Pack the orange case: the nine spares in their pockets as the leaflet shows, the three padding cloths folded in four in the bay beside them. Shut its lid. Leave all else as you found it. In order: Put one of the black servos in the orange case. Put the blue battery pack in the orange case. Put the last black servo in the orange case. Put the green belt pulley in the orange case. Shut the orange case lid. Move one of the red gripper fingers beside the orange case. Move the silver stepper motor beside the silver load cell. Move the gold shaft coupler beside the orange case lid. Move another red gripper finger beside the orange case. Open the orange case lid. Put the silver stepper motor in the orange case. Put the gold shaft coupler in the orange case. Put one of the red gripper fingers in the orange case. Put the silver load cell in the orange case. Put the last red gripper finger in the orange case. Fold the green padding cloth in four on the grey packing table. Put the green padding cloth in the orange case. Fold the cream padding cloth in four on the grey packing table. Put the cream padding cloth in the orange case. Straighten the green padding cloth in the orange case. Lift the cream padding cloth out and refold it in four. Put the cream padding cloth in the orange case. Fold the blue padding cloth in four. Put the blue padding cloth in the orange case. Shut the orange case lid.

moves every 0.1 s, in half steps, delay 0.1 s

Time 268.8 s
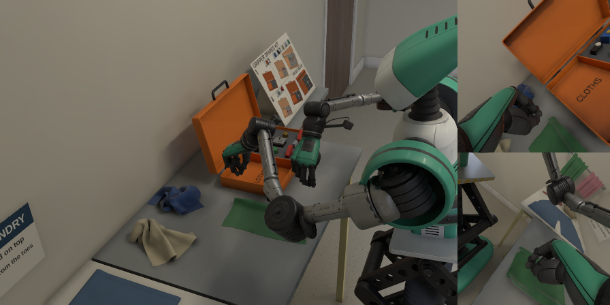C531 R547725576501600500458500409000t516556619i526552623m504546620r490542560l478540555e622688646 L492725599500600500579500439000t515455623i525449626m505451625r490458560l479459554e523698501

Ri502502501m499506503 Lt499499499i499502499m499499501
R503498503500502500500t495482505i502506502m499510504r500499501l501499501 L501500496t499511502i502491502m500489504r500501501l500500501
R504498507500508500500t495471506i503515503m499520505r500499503l501499503 L502502489500498500500t498537504i503468503m501464506r500500502l500500502
R507498514500514500500t495470504i502519501m500526503r500499505l500499504 L501502478500496500500t499554500i502454501m500450502r500500502l500500503
R509498520500520500500t497474502i499517500m501520502 L500502470500496500500t500547497i500461498m501454497r500500502l500500502
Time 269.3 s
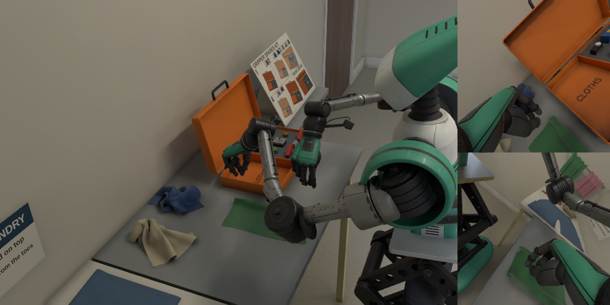C531 R547725577501600500456500410000t514544623i528558625m503554623r490541562l479539556e623687646 L492725598500600500579500439013t514466625i527439628m504438629r490459561l479460555e523699501

R513498527502528499500t500486500i498510499l500500502 L502502461500494500500i498473495r500500502l500500502
R515500533502532499500t502493500i497504500m501504501r500500501 L504504456500492500500t501510497i497487496r500500502
R516498535500534500500t502498500m501501500 L503504454500492500500m501498499r500500502
R514498535500534500500t502500500i498500500m501500500 L503504454498492501500l500501501
